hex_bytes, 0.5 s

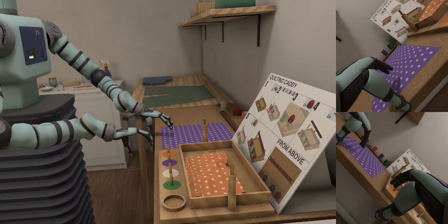R -121 388 866, 48 88 8, 86 -48 14, 65, tips 13 1 104, 18 78 105, 3 78 105. L -56 395 1052, 34 94 -2, -94 34 6, 80, tips 12 7 104, 18 -85 105, 3 -86 106. Base. Camera 424, -2 29 96, 100 7 0

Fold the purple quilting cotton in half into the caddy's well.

7FF7E38397D38067F43378008008008008008008008008008088B9994800800800038800800800800800800800800800800800800
